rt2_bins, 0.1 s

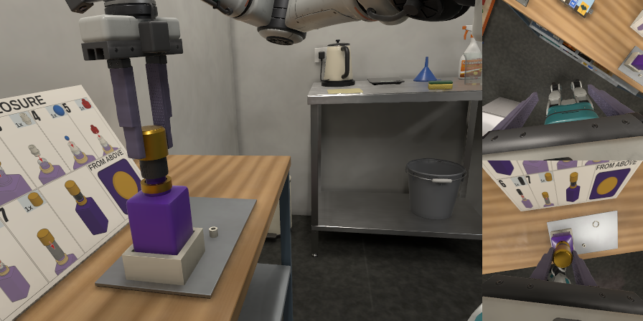R 310 -473 202, 0 0 -100, -84 -54 0, 43. L 305 13 383, 0 0 -100, 0 -100 0, 128. Base. Camera 407 30 326, -40 -86 -30, -90 44 -6

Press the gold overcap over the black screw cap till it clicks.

0 128 128 124 128 128 128 188 128 128 128 128 128 128 0 128 128 128
